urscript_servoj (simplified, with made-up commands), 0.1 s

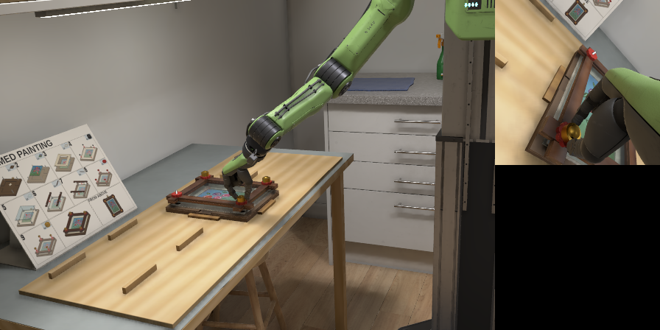R joints 8 38 61 -78 81, 355 -584 80, -19 1 -98, -6 -100 0, 9, tips 11 30 124, 17 63 125, 7 45 63, -10 43 56. Torso joints 887. Base. Camera 1692 152 648, -84 -45 -30, -45 89 -7
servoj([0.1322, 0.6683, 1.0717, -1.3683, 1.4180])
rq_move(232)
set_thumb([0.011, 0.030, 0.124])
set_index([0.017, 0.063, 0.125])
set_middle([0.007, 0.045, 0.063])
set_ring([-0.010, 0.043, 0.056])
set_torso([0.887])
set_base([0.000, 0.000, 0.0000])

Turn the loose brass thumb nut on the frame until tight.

servoj([0.1458, 0.6643, 1.0586, -1.3855, 1.4419])
rq_move(255)
set_thumb([0.022, 0.050, 0.118])
set_index([0.019, 0.045, 0.119])
set_ring([-0.010, 0.042, 0.056])
set_base([0.000, 0.000, -0.0002])
